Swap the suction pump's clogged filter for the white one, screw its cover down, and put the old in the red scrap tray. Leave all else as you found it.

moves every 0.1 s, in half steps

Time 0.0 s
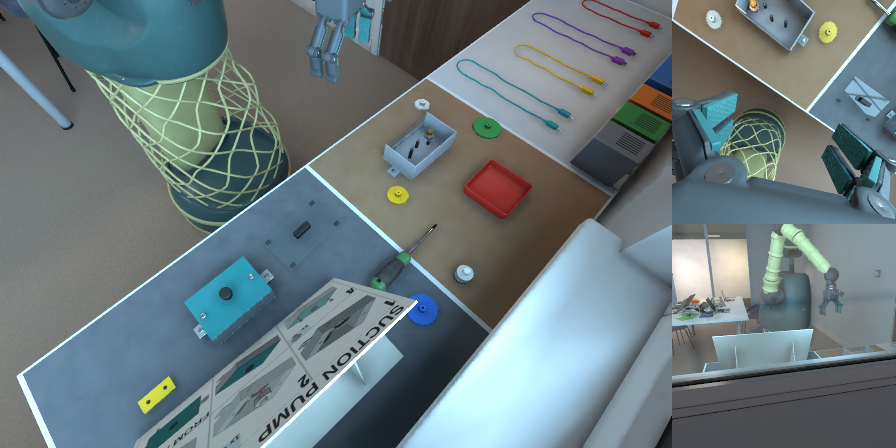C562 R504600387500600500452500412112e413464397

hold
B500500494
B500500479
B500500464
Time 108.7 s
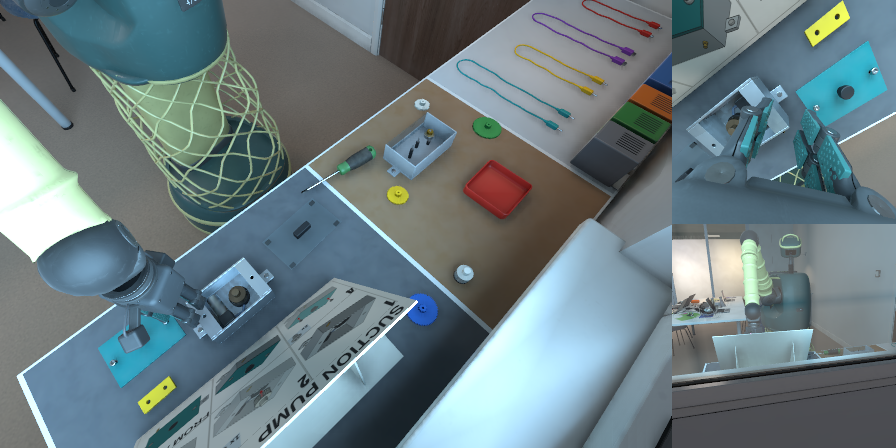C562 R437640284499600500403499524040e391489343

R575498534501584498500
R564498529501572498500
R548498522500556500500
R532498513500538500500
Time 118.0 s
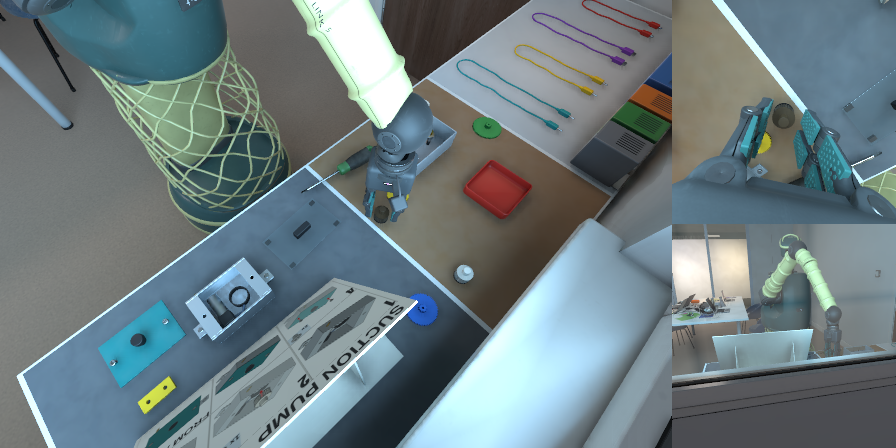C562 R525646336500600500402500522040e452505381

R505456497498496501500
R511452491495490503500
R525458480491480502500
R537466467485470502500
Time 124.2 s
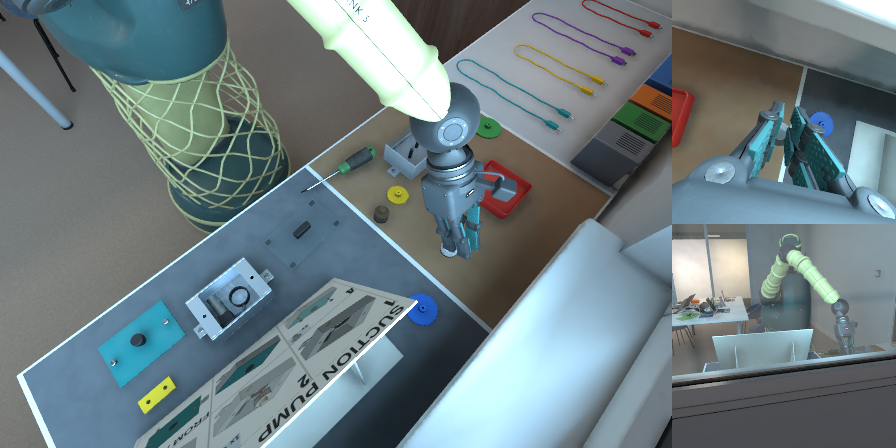C562 R552629308531588464423500436012e445507365

R411486520501536502500e491442566
R399496519501542502500e498446579
R393498519499546502500e503450584
R390500520499546504500
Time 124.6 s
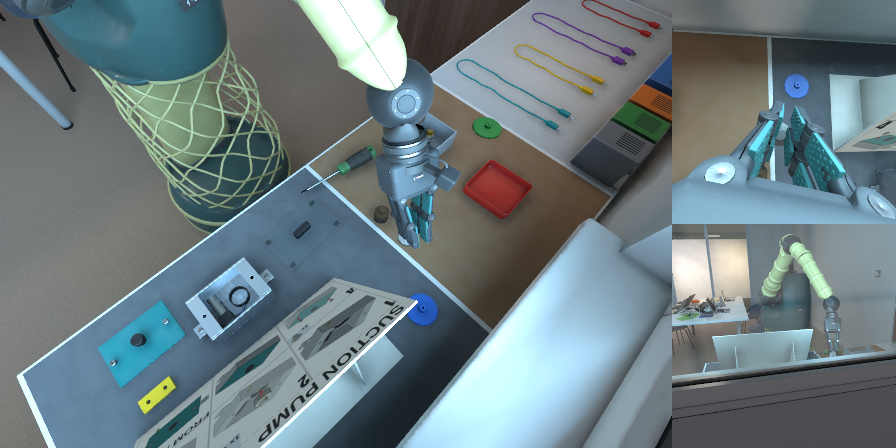C562 R531627312519588457408501460012e443495381

R389502516501546504500
R391502508501548502500
R395500497499548502500
R396500486499546502500e495486526
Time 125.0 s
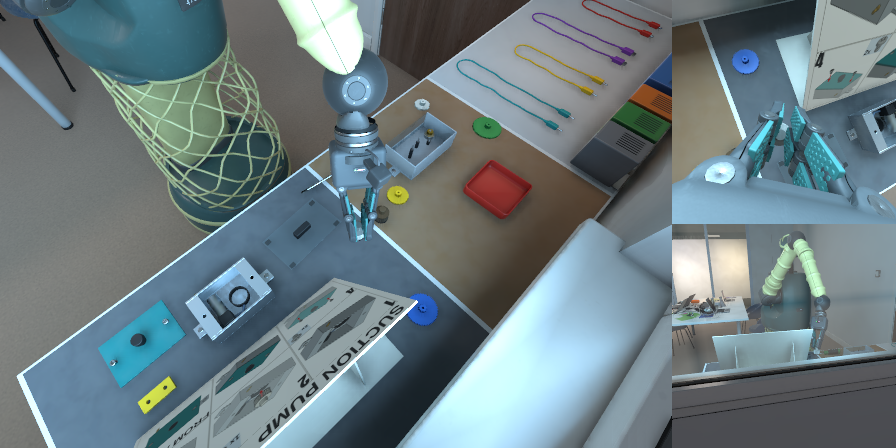C562 R508627314503588453400500494012e444489395

R398500472501546502500e491490504
R397502460501546502500e492496493
R398502456499548502500e494498486
R399500454499548502500e493500481
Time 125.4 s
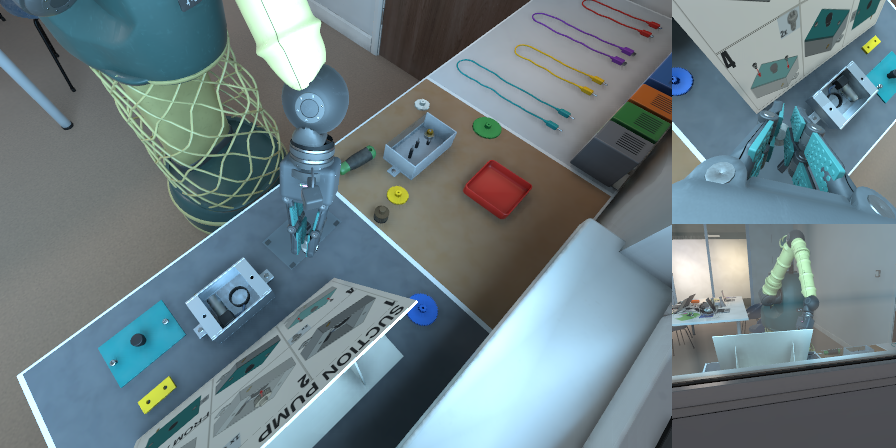C562 R485628307487588455404500528012e441487394

R402498451500546500500e493502475
R402502451500546500500e490504470
R406504452499544502500e491508466
R417510457499538502500
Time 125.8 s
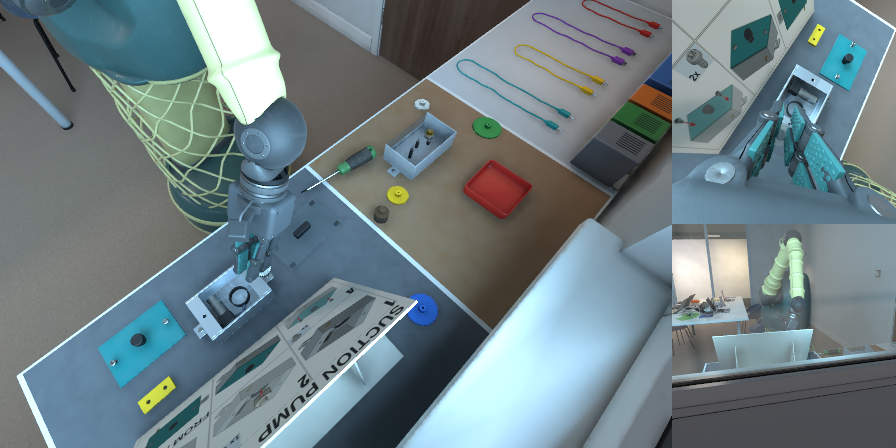C562 R464628297473589462419500558012e439488388

R435518467499530502500
R451528475499524502500
R471538485500514500500
R485544494500506500500
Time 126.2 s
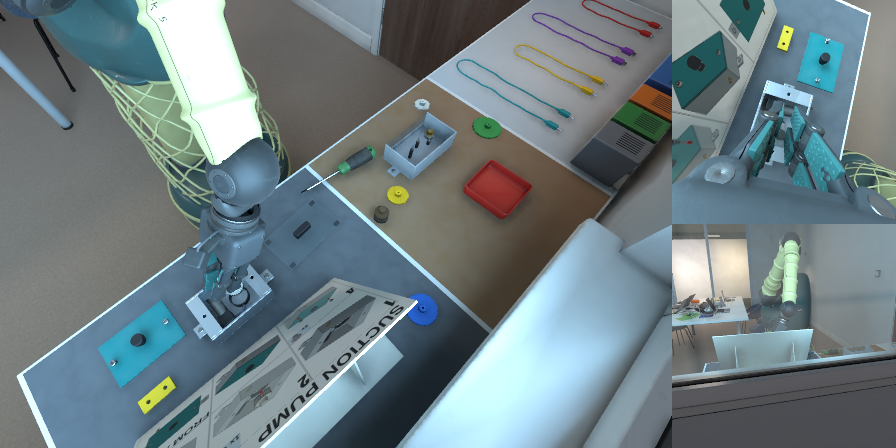C562 R453634291466588468431499572012e440492381

R494540498
R500534500
R502522501
R499512502e504506493
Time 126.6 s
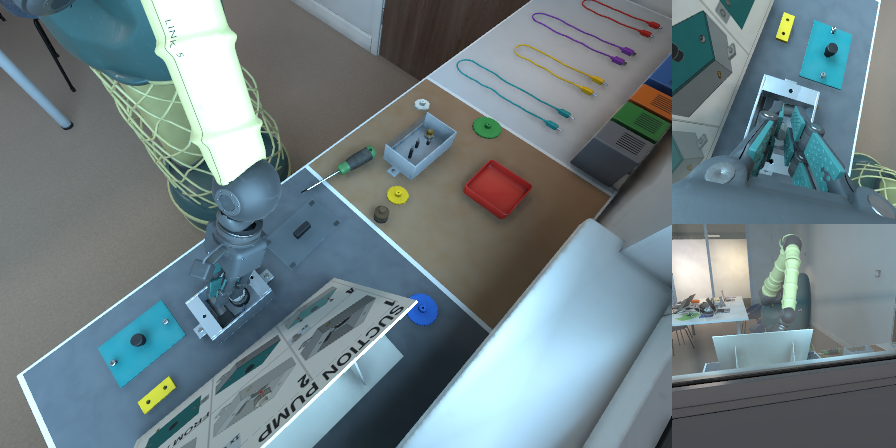C562 R452641290466588468431499573012e444497379

R499504502e498502493
hold
hold
hold
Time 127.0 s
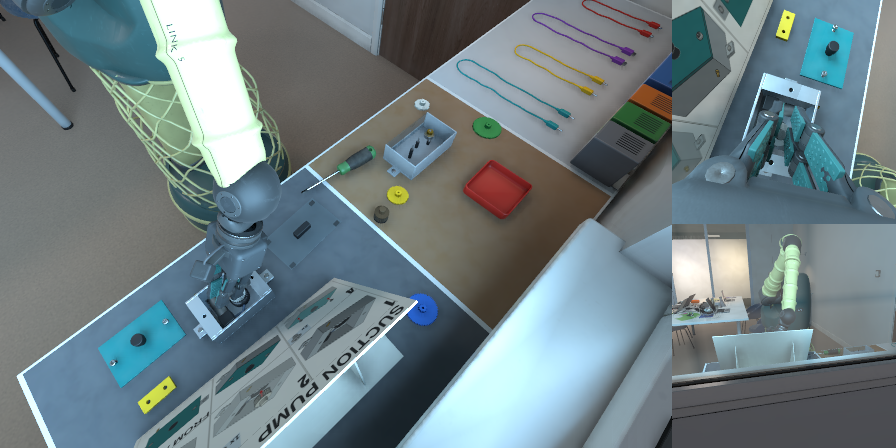C562 R452642290466588468431499573012e444497379

hold
R500500500
R501502498
R501506498
R500508500
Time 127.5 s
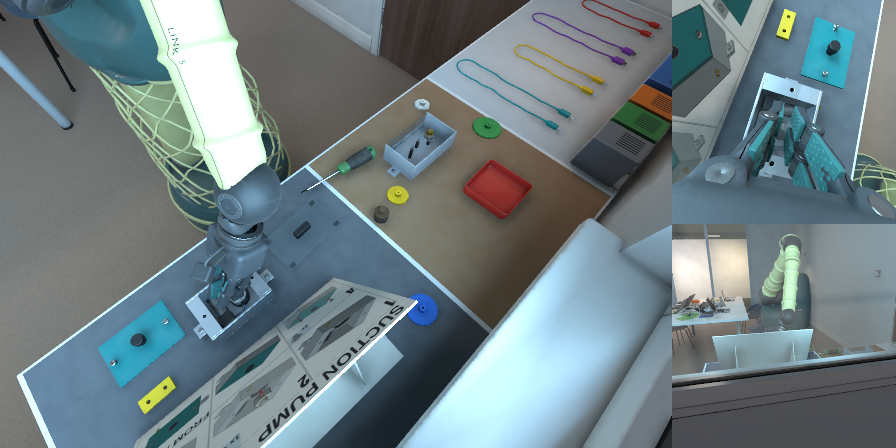C562 R452643290466588468431499573012e444498378

R502508501
R502508501
R500510500
R500510500
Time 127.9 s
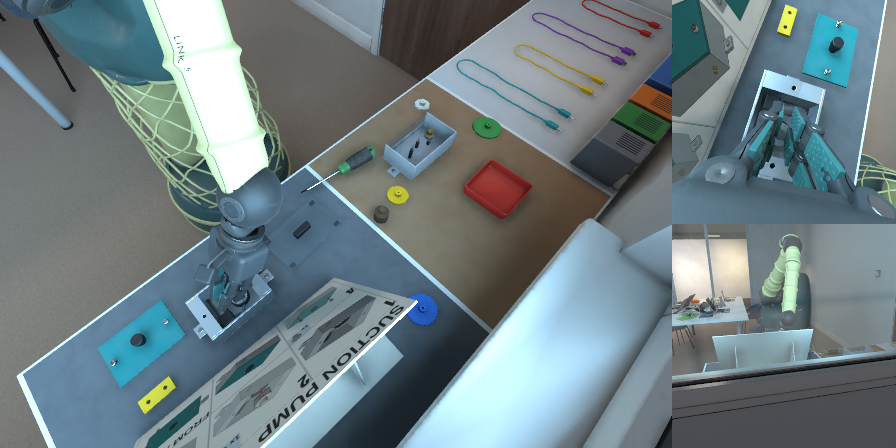C562 R452645290466588468431499572012e445499378

R500508500
R499508502
R499508502
R499508502500502500500
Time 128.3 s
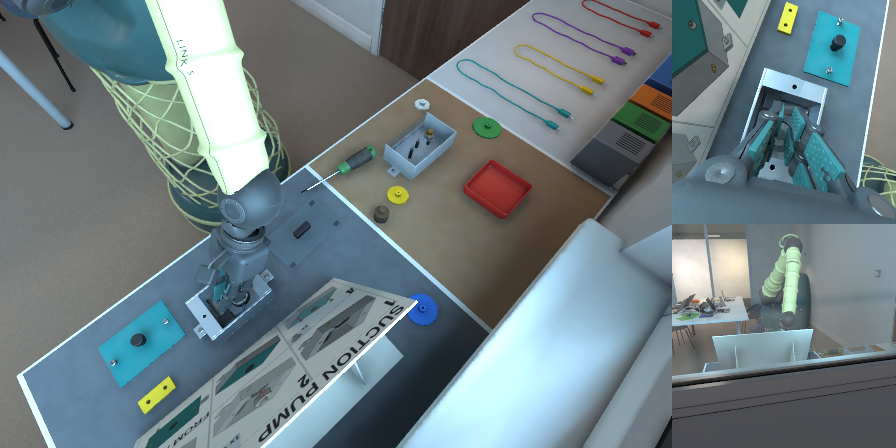C562 R452646290466588468431500573012e446500378

hold
R500500500500500500500
hold
hold
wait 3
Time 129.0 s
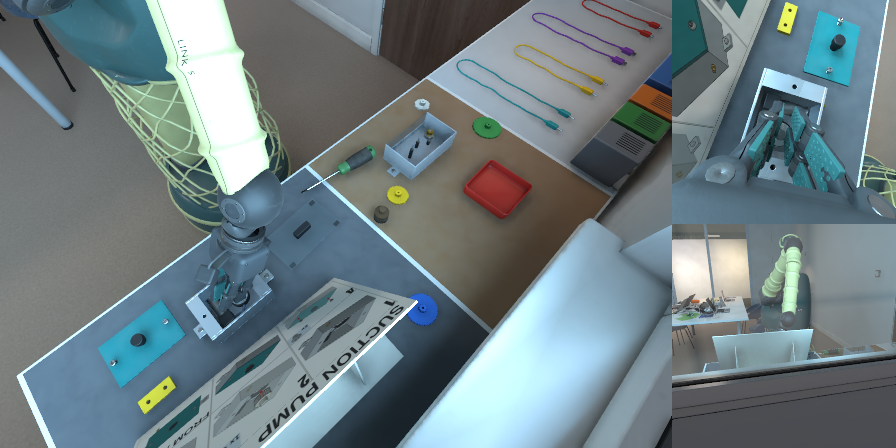C562 R453646290466588468431500573012e446500378

R500500500502500501527
hold
hold
hold
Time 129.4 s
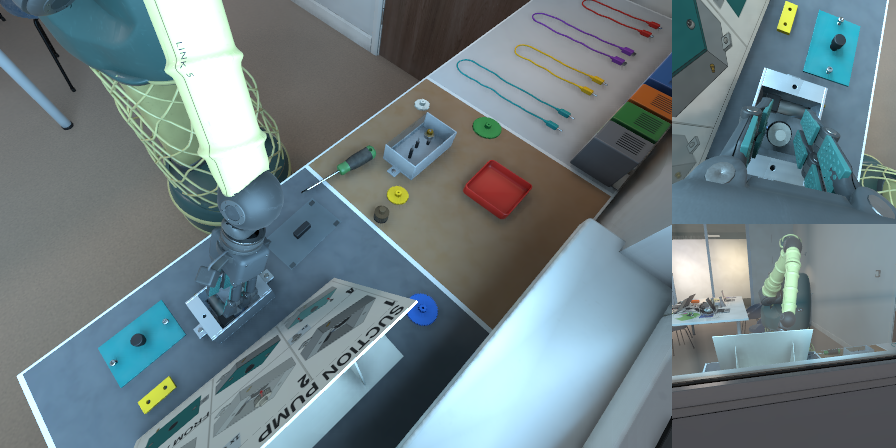C562 R452646290466588468431499573040e446500377

hold
hold
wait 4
R501494502
R505488506
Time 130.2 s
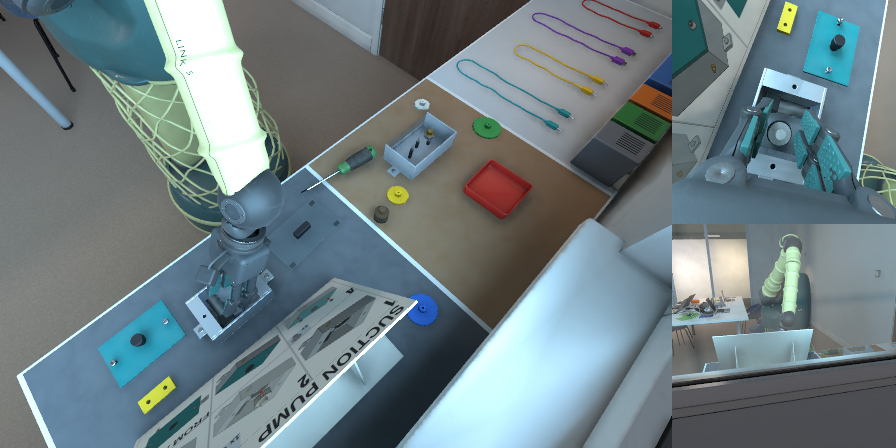C562 R453645290466588468431499573040e446500377

R504480507500496500500
R499474504501488498500
R488472499506476495500
R473472492510464493500
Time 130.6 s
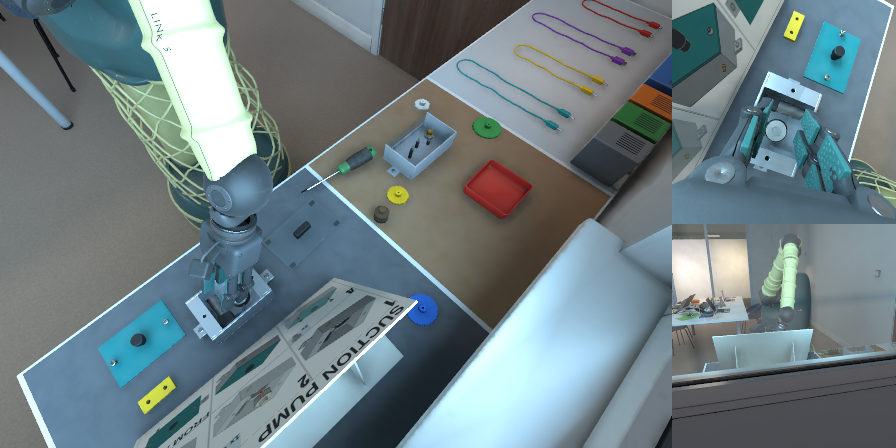C562 R451640291472590467422499563040e441494378

R454480480515446490500
R437490471518434489500e370450423
R432496468519432491500e364464417
R434498468520432495500e353478412
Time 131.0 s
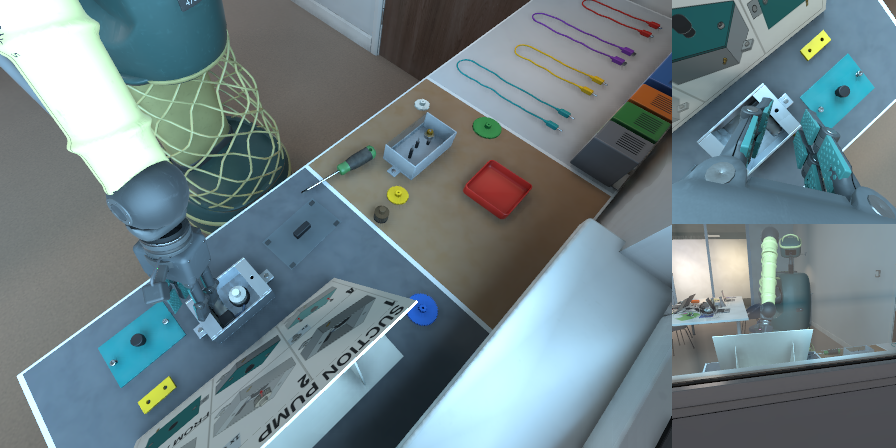C562 R439638285493596471402499520040e415484363

R434498468521432498500e343490411
R430498469521432500500e345504416
R432500468520432504500e357514425
R432502470519430506500e360528430
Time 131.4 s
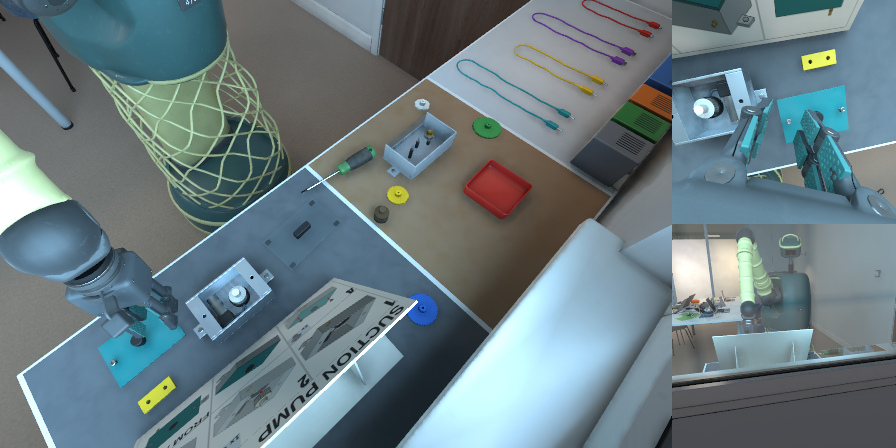C562 R424638278504599486405499469040e382484345

R436506471519434507500
R441514475516444509500
R454524478512454510500
R473528486507470506500
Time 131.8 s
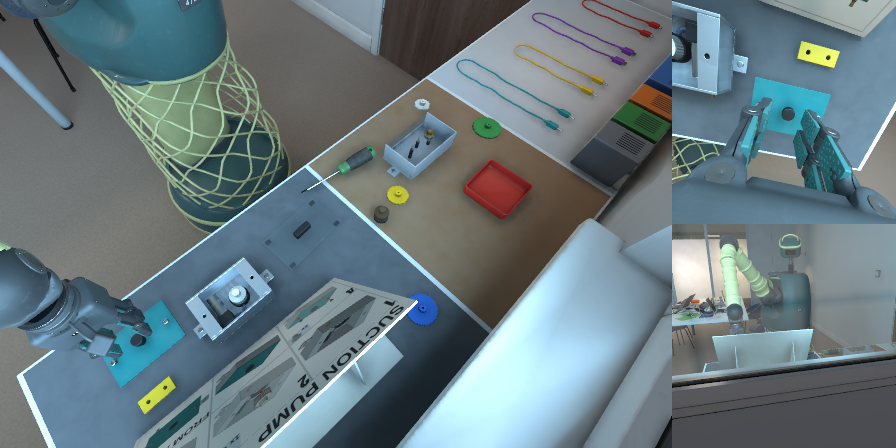C562 R412643273501600499425500434040e359493333

R485526494503484505500
R494520500501494502500
R499512502
R502504501
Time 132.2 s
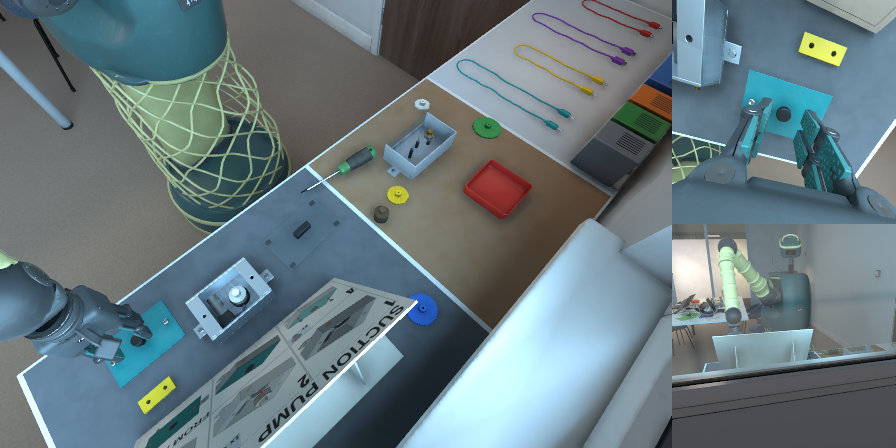C562 R411647272500600500428500431040e358497329

hold
hold
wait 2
R501504502
R501512502
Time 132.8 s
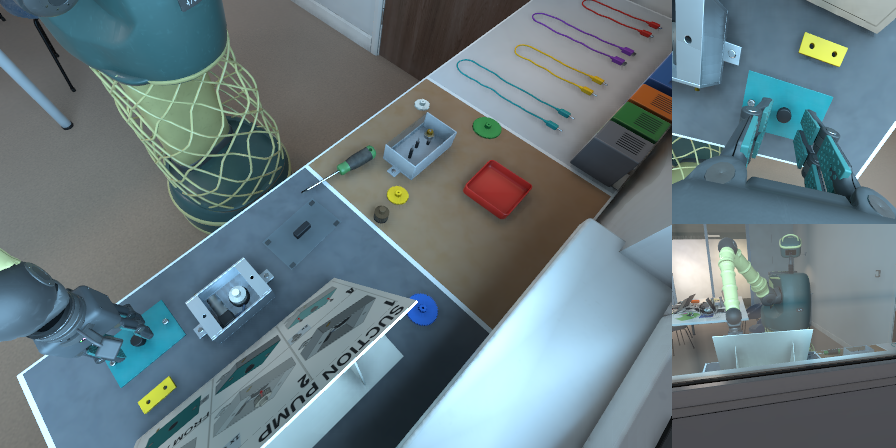C562 R411647272500600500428500431040e359497329

R501520502
R499526502
R499528502
R502526501
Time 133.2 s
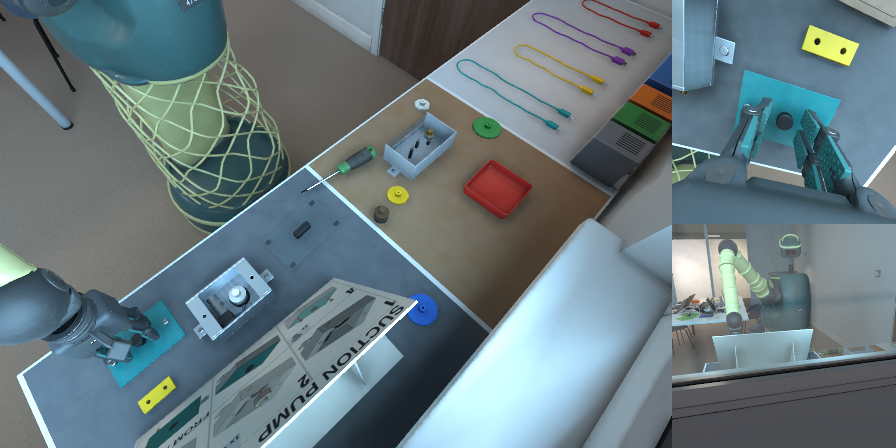C562 R411653273500600500428500431040e361500327

R502518501
R499510502e498508493
hold
R499500502
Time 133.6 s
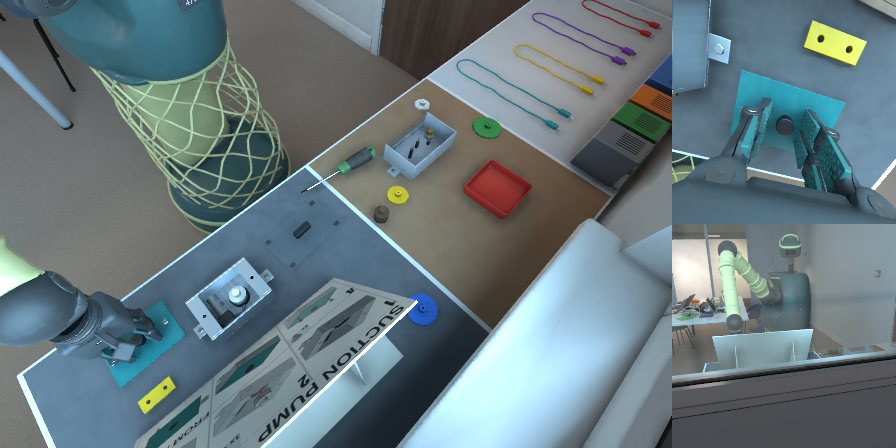C562 R411655273500600500428500431040e362502325

hold
hold
hold
R500500500500498500460
R500502500
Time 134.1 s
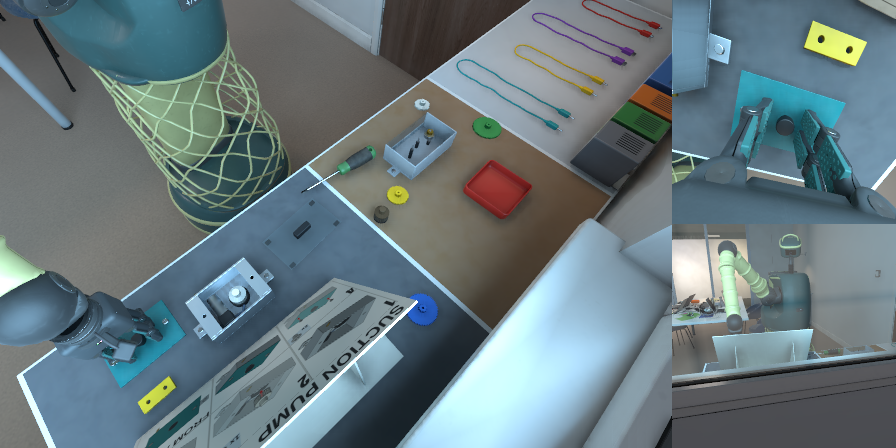C562 R411655273500600500428500431038e361502325

hold
hold
R501496502
R501490502
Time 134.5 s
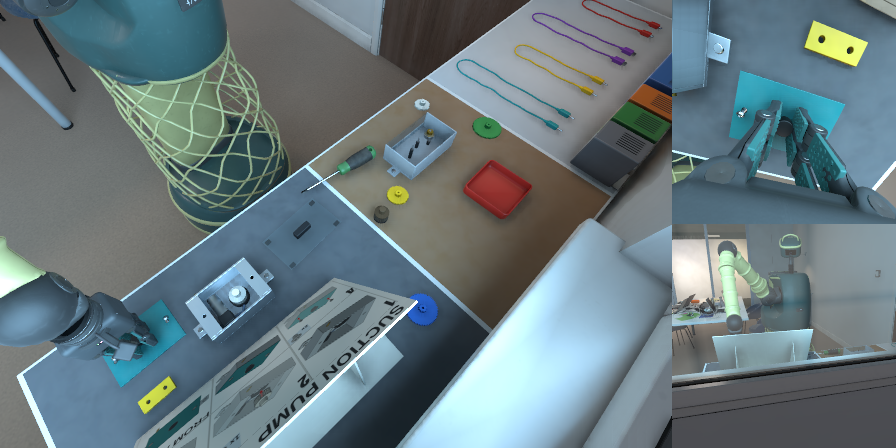C562 R411656273500600500428500430018e361502325

R500478500
R500466500
R499456502
R501450502
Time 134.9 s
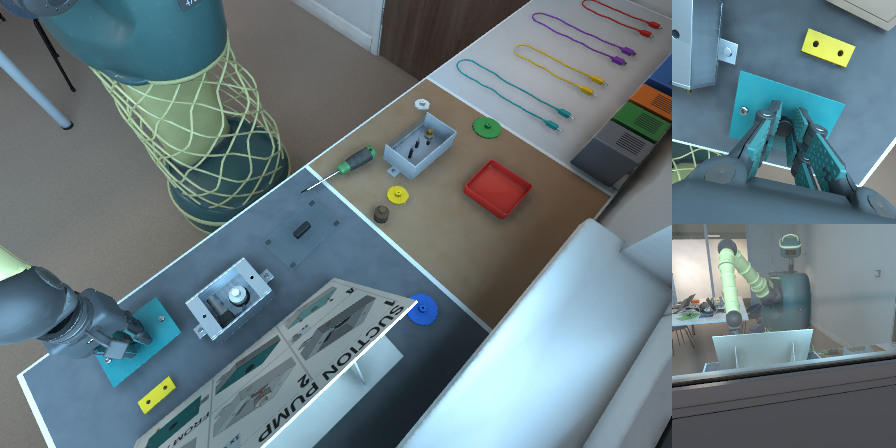C562 R411649272500600500428500430018e359498328

R509450505
R518454509
R537462517
R553472524e529486515
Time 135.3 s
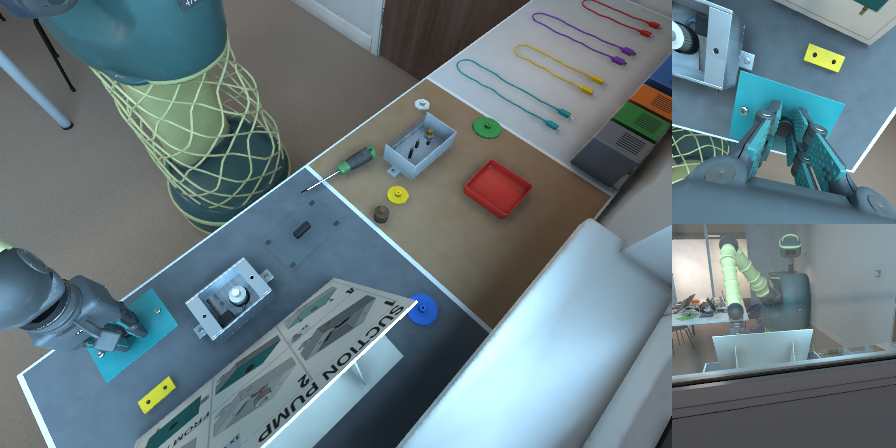C562 R415640274500600500428500430018e359493333

R572484531e547490511
R588492540500502500500e562494510
R597498545
R597500545
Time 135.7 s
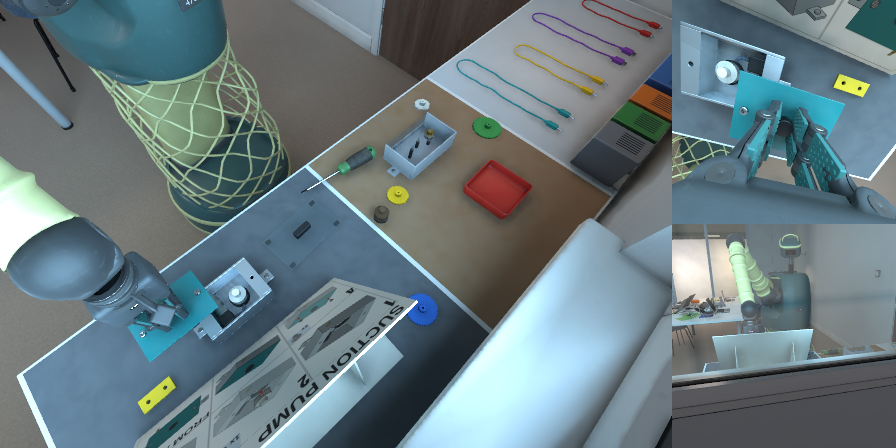C562 R433638282499600500427500431018e373491336

R586504540
R572508533
R552510523
R535510514
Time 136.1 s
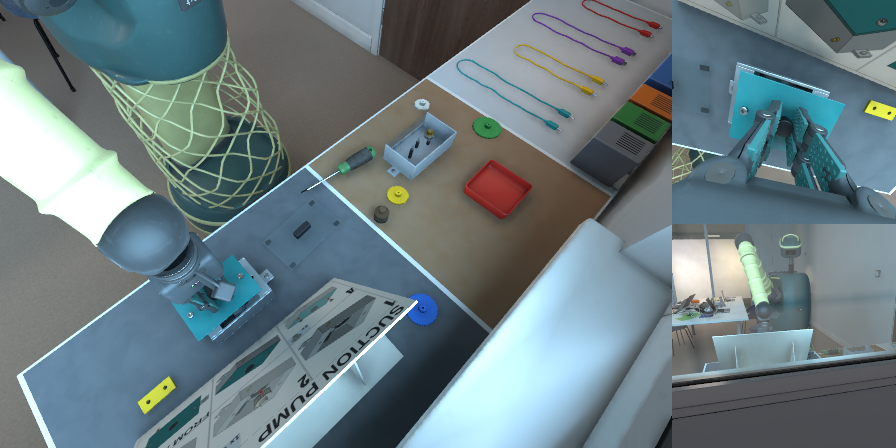C562 R449640289499600500427499431018e386492338

R519510507
R508506502
R500502500
hold
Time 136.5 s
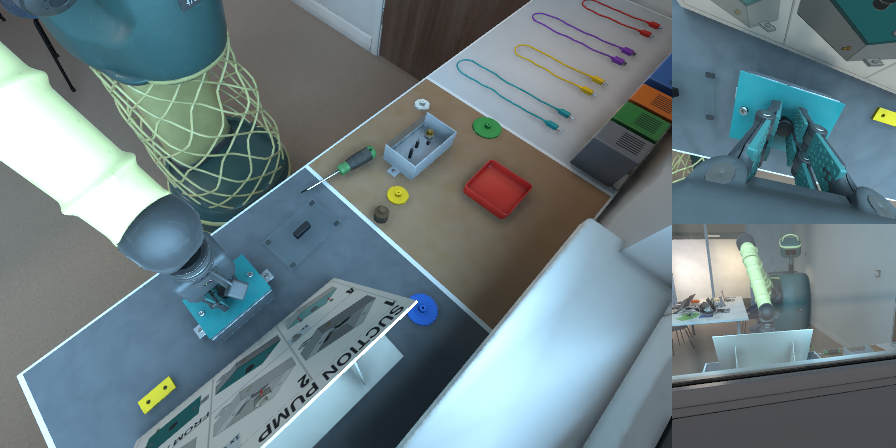C562 R452641290500600500428500431018e388493337

R499498502
hold
hold
hold
R500500500
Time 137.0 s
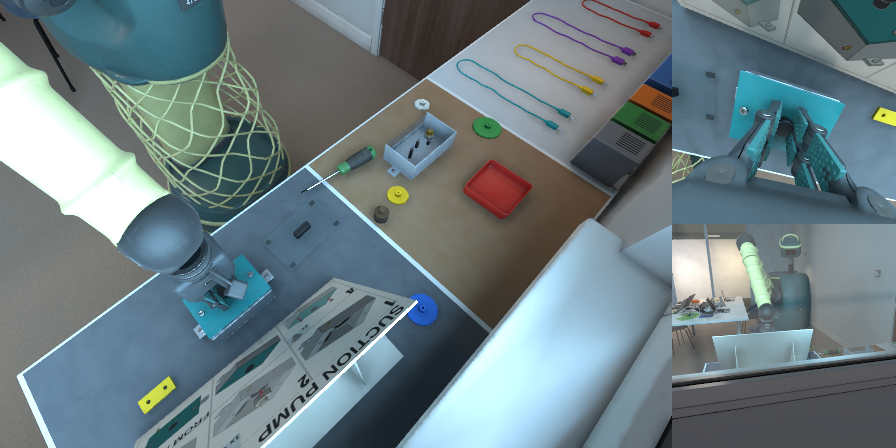C562 R452641290500600500428500431018e388493337

hold
R500502500
R500504500
R500506500
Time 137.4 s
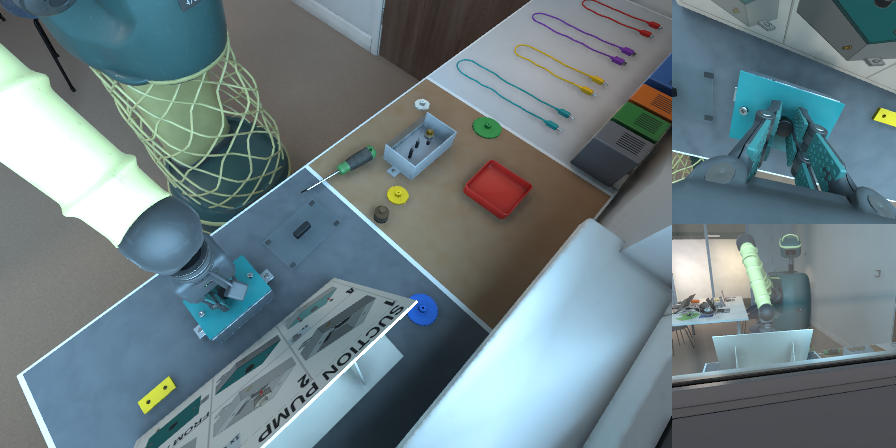C562 R451642290500600500428500431018e389494337

R500506500
R500506500
R501506502
R501506502
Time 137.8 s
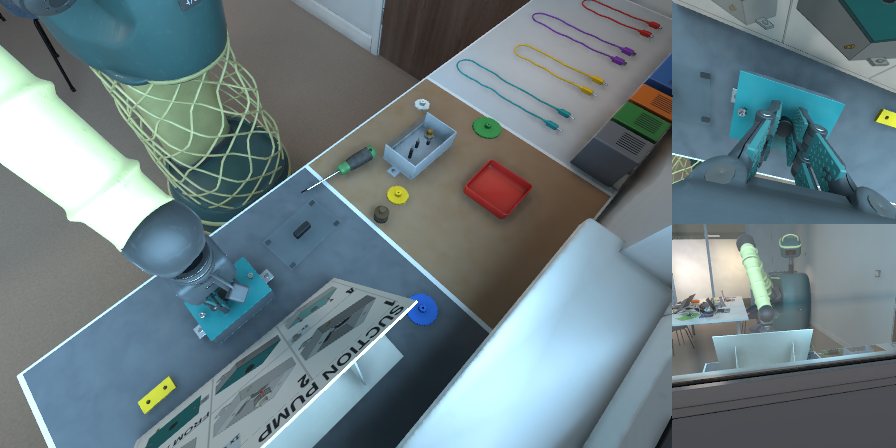C562 R451644290500600500428500431018e390495336

R499506502
R500498500
hold
hold
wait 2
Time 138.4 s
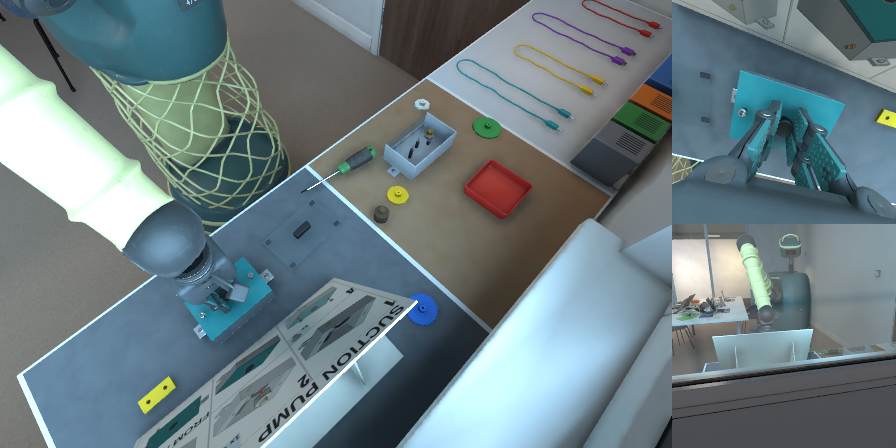C562 R452644290500600500428500431018e390495337

hold
R499496502500500500522
hold
hold
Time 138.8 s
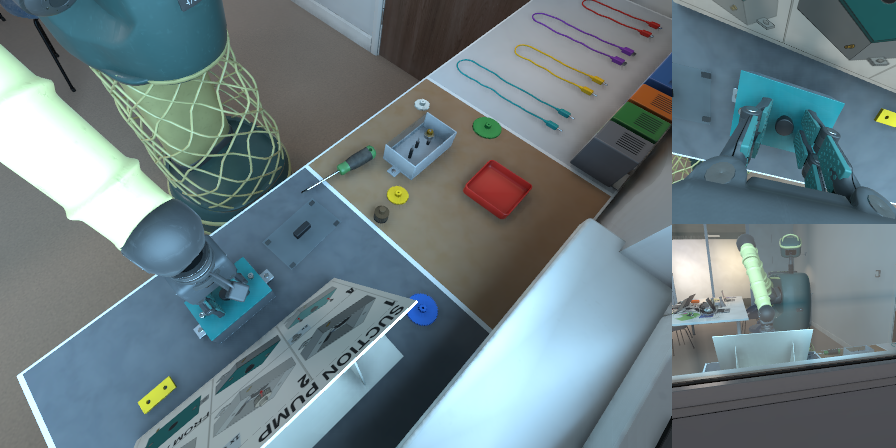C562 R451643290500600500428500431040e389494337

hold
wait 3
R502494501500500500518
R502486501
R503478505500498500500
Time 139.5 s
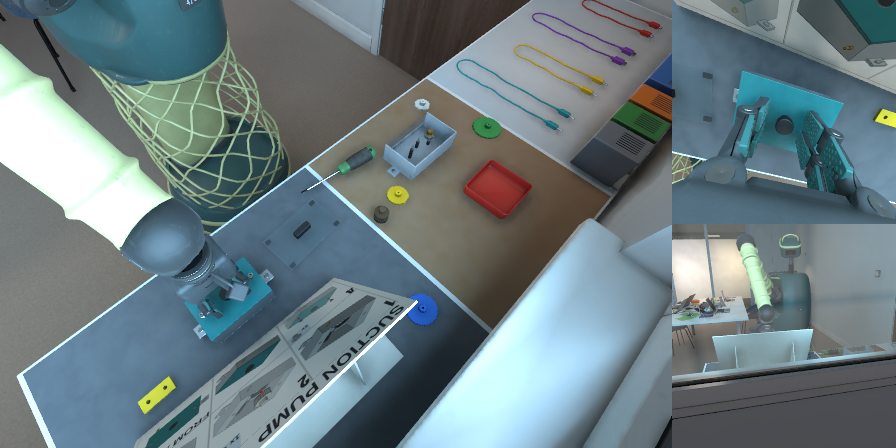C562 R452642290500600500428500431056e389494337

R507472512500494500500
R519470526500488500500
R530472540500482500500
R542480556500474500500
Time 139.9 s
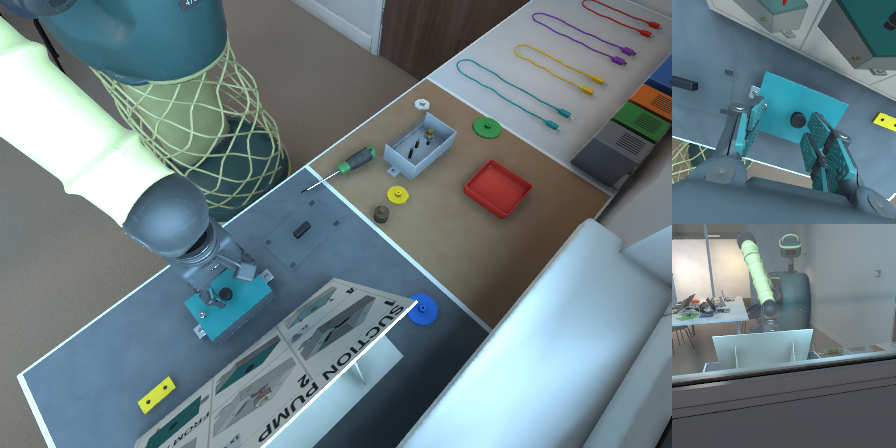C562 R455636295500600500434500425058e388490341

R551488569500468500500
R558494579500462500500
R561498584500460500500e529498515
R562500587500460500500e532500513
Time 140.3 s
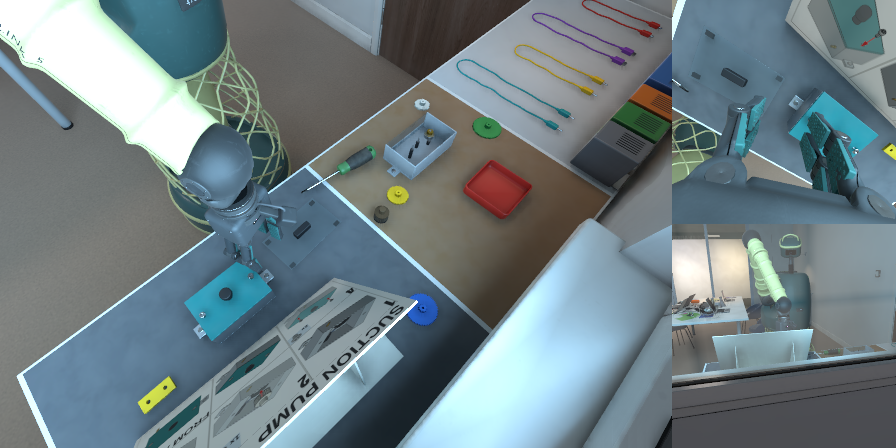C562 R468635311500600500457500410058e395488345

R563500585500460500500e533502514
R563500585502458501500e535504514
R562500587502458501500e538504513
R562498587501460498500e538506513
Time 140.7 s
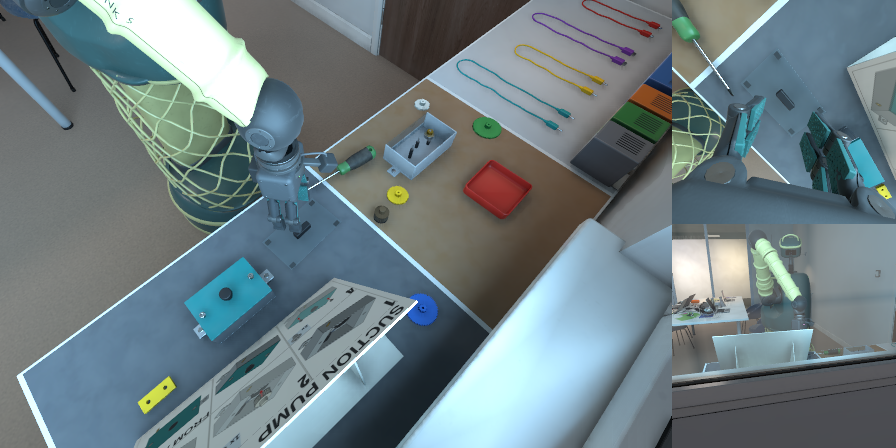C562 R481635330499600500486499401058e403489349

R564500587501460498500e540508514
R563500585502460499500e542512514
R563500583502458501500e543512517
R563500585500458500500e544514515
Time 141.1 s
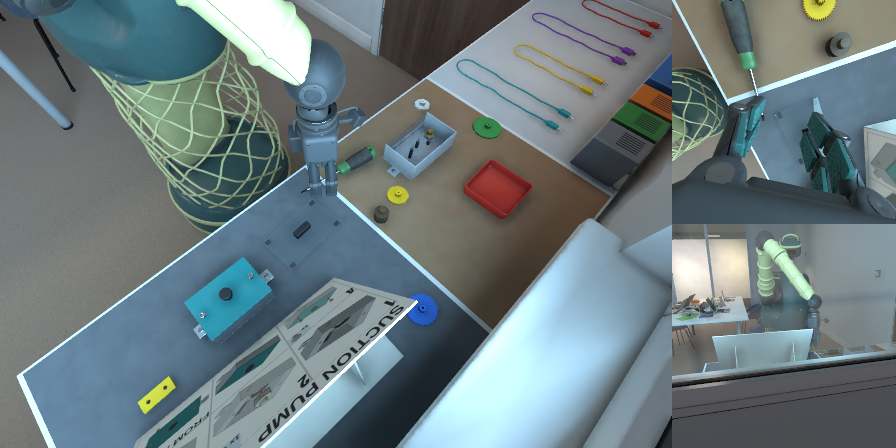C562 R495635348499600500518500402058e413490353

R562500587501460498500e546514515
R558502579501462498500e546516515
R554508574502466499500
R545518561502472499500
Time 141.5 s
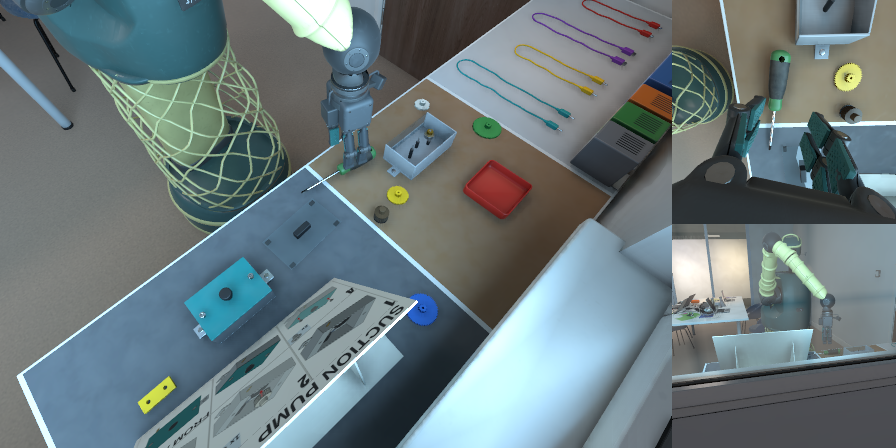C562 R508636365500600500545500411058e423494357

R535526545500478500500
R523528529500484500500
R511526518501492498500
R505520506
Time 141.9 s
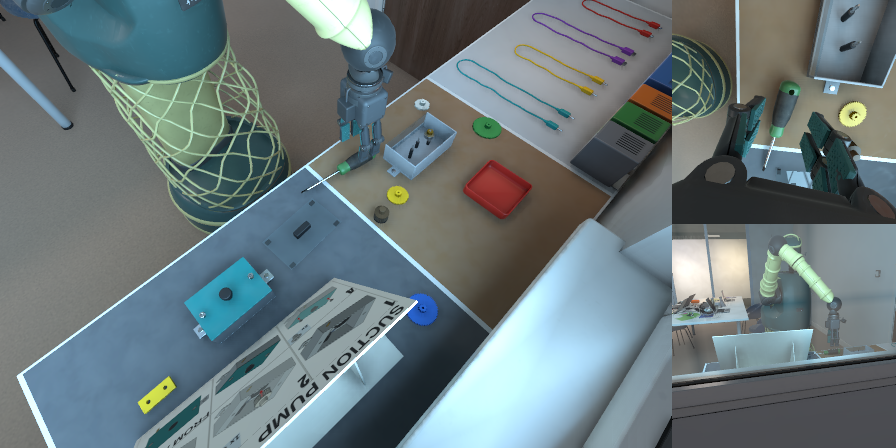C562 R514641373500600500556500417058e431498359

R499514502
R499508502
hold
hold
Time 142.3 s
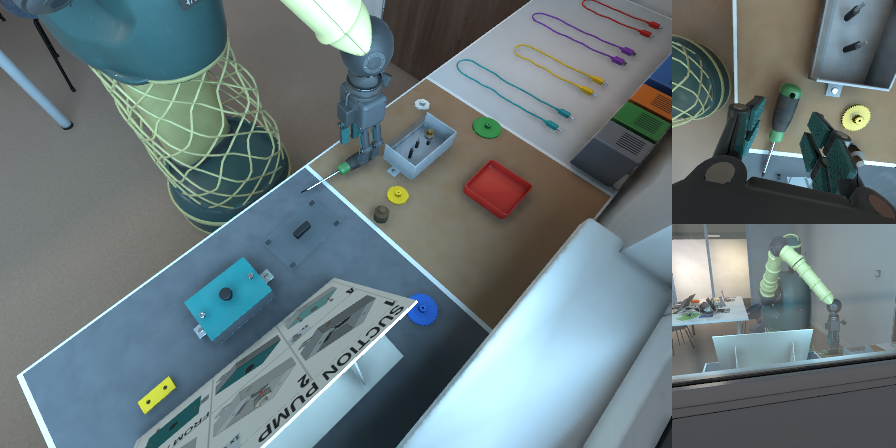C562 R514643373500600500555500417058e432499359

hold
hold
R500506500500498500500
R498516499
R498530499
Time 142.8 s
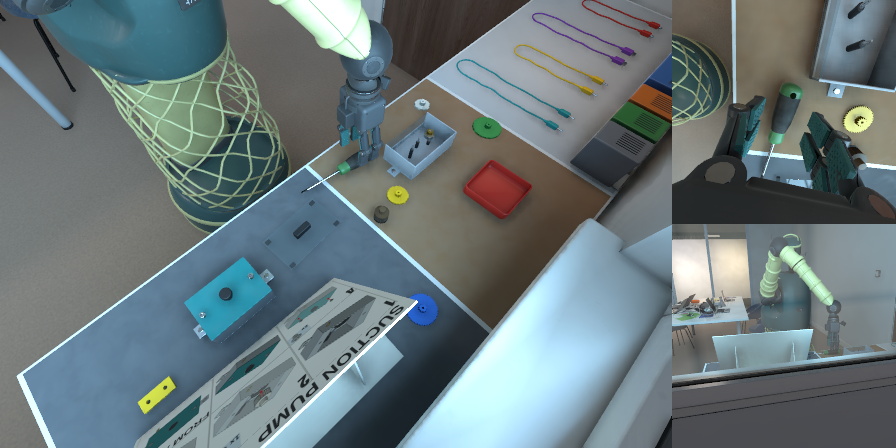C562 R514646373500600500556500417058e433500359

R500540500
R500542500
R500540500
R500528500
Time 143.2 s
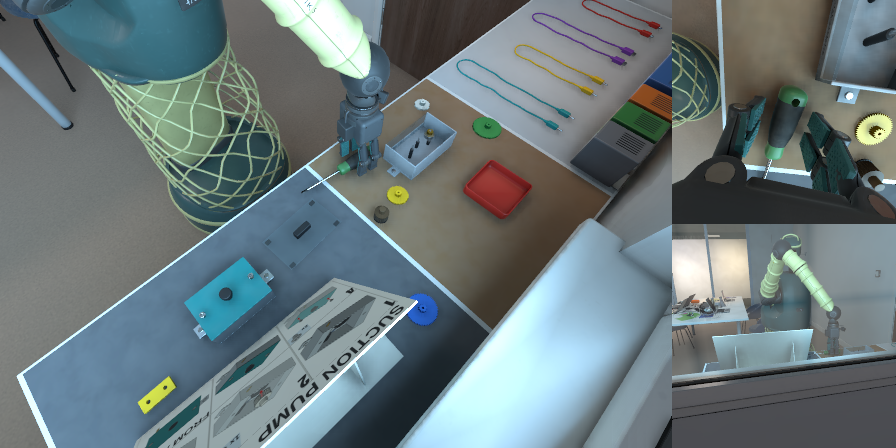C562 R513655373500600500556500417058e437504359

R500516500
Re500506494
hold
hold
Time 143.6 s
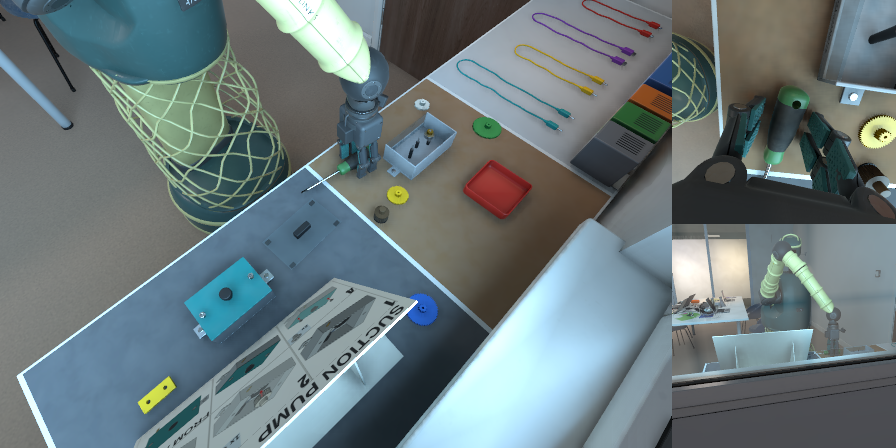C562 R513656372500600500556500417058e438506358

hold
hold
R499500502500500500460
R499500502500500500460
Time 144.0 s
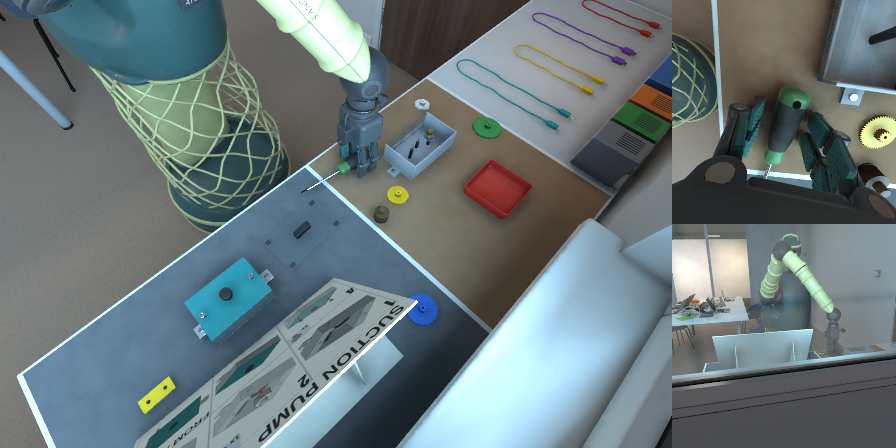C562 R513656373500600500556500417052e438506359

R500500500500500500460
R500498500500500500460
R500500500500500500490
R500500500500500500490
R500496500500500500490
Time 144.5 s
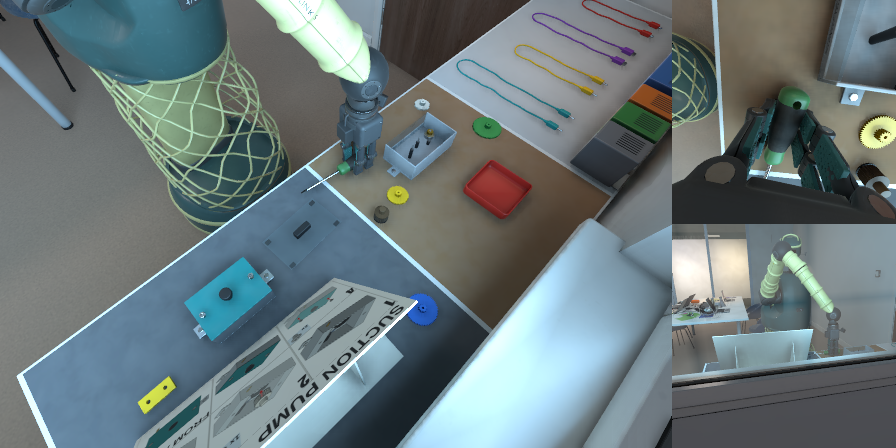C562 R513656373500600500556500417032e438506358

R500490500
R500480500
R500468500
R500454500
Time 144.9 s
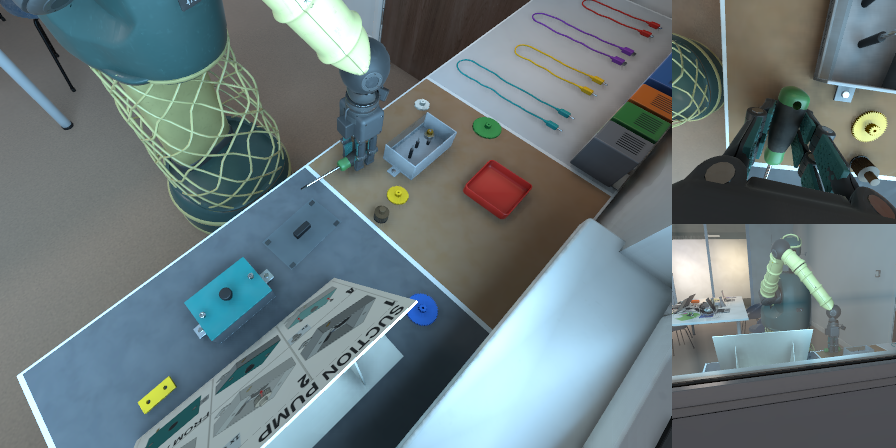C562 R514651373501600500556500417032e436504358

R498442499
R493436494
R488436484503498497500
R480442467507496492500
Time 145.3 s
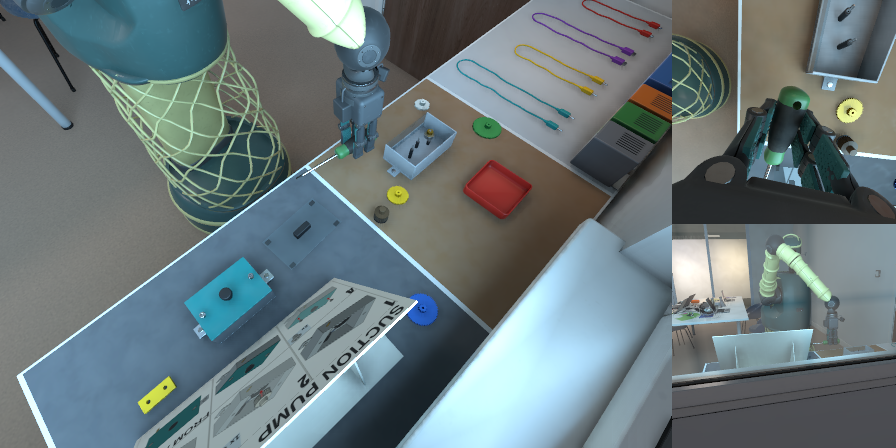C562 R512637370503600501557500418032e427497357

R468448451510494486500
R460454436513492483500
R453460426514492481500e382504424
R451464419516492480500e384500439
